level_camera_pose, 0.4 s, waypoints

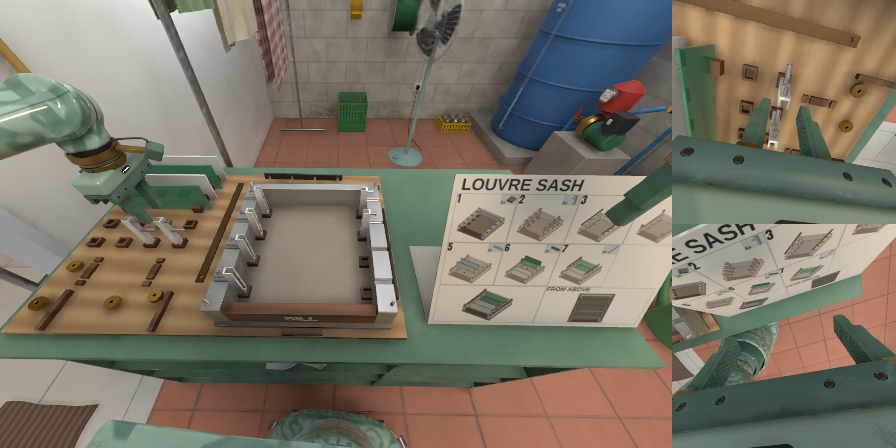R 388 188 168, 1 100 -1, 99 -1 -10, 110. L -397 348 330, 0 100 0, -1 0 -100, 32. Base. Head 5 50. Camera 1246, 0 77 64, 100 0 0
R597547292501600499599499490110 L401587332500600500499500400032 B500500500 E500500

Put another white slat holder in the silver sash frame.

L400598332499600500499500400032
